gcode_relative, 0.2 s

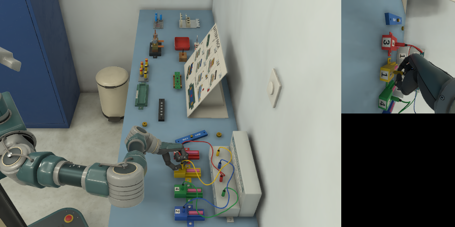R 555 -308 44, 11 -73 -68, 99 12 3, 0, tips 15 40 105, 18 61 109, 7 45 63, -10 43 56, -22 41 51. Base. Camera 99 -890 1040, 41 60 -69, 83 -56 1

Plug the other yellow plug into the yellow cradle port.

G91 G1 X0.5 Y-0.9 Z-3.6 A0.1 B-0.1 C0.0 S0.0
